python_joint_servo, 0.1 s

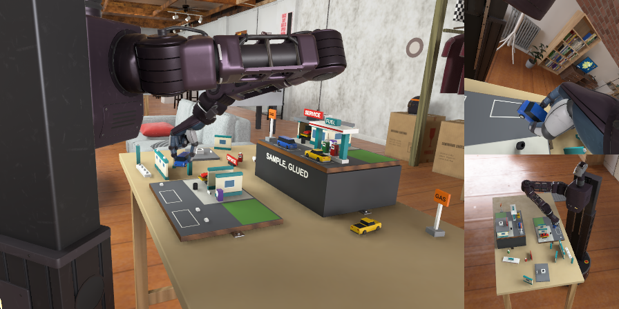R joints 103 56 -121 139 99 -37 -31, 288 -72 959, 0 1 -100, -21 98 1, 14, tips 14 20 104, 13 56 105, 6 38 52, -9 36 47, -18 35 42. Torso joints 683. Base. Camera -456 -495 1187, 91 35 -25, 36 -93 3
arm.servo_j([1.798, 0.978, -2.105, 2.428, 1.721, -0.654, -0.536])
arm.gripper.move(0.014)
arm.move_thumb(0.014, 0.020, 0.104)
arm.move_index(0.013, 0.056, 0.105)
arm.move_middle(0.006, 0.038, 0.052)
arm.move_ring(-0.009, 0.036, 0.047)
arm.move_little(-0.018, 0.035, 0.042)
torso.move(0.683)
base.move(0.000, 0.000, 0.000)

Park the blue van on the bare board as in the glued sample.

arm.servo_j([1.718, 0.893, -2.082, 2.413, 1.812, -0.717, -0.808])
arm.gripper.move(0.000)
arm.move_thumb(0.016, 0.039, 0.098)
arm.move_index(0.016, 0.038, 0.099)
arm.move_middle(0.006, 0.037, 0.053)
